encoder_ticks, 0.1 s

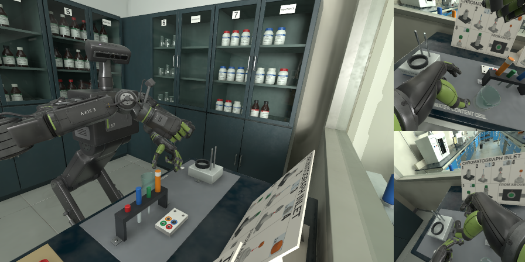R joints 89 55 -72 117 71 -52 93, 506 -84 1099, 9 76 -65, 99 -12 0, 17, tips 17 25 106, 17 69 108, 6 44 75, -10 40 66, -21 39 59. L joints 61 20 -78 127 15 -90 128, 428 -74 936, 25 -66 -71, -94 -35 0, 73, tips 15 -3 124, 24 -90 126, 6 -91 125, -10 -40 66, -21 -39 60. Torso joints 374. Base. Camera 833 -660 1310, -40 87 -29, 90 44 7
3059,2679,1233,3384,2859,1452,3105,17,17,25,106,17,69,108,6,44,75,-10,40,66,-21,39,59,2746,2277,1160,3488,2218,1025,3510,73,15,-3,124,24,-90,126,6,-91,125,-10,-40,66,-21,-39,60,374,0,0,2048

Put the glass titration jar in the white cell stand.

3061,2679,1233,3383,2861,1451,3104,17,17,24,106,17,69,108,6,44,74,-10,40,66,-22,39,60,2781,2246,1171,3496,2270,1039,3478,72,15,-3,124,24,-90,125,6,-91,125,-10,-40,65,-21,-38,60,372,0,0,2048
